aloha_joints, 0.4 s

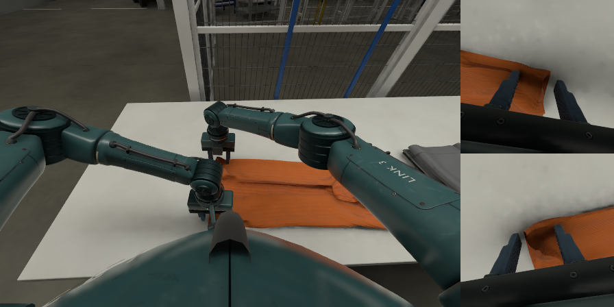R joints 75 -6 -99 43 85 -74 -126, 542 39 822, 0 1 -100, -4 -100 -1, 50. L joints 80 22 -112 114 70 -71 94, 322 48 823, 0 0 -100, 5 100 0, 53. Torso joints 417. Base. Head 0 48. Camera 108 0 1343, 67 0 -74, 0 -100 0
[1.395, 0.392, -1.946, 1.997, 1.224, -1.246, 1.646, 0.48, 1.316, -0.113, -1.725, 0.749, 1.487, -1.296, -2.206, 0.46, 0.417, 0.000, 0.000, 0.000, -0.002, 0.839]

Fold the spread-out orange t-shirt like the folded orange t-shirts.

[1.396, 0.383, -1.971, 1.981, 1.218, -1.221, 1.648, 0.48, 1.303, -0.122, -1.727, 0.728, 1.483, -1.286, -2.216, 0.46, 0.416, 0.000, 0.000, 0.000, -0.003, 0.839]
